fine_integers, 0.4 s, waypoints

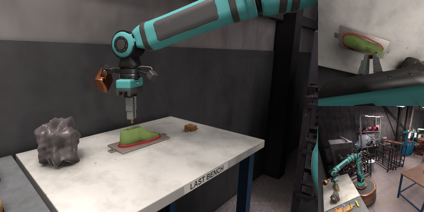R 476 399 104, 0 -1 -100, -78 63 0, 11. Camera -236 592 287, 91 -37 -20, -38 -93 -1
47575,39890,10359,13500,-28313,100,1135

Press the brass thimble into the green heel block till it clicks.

46920,41629,10401,13265,-28462,19,38
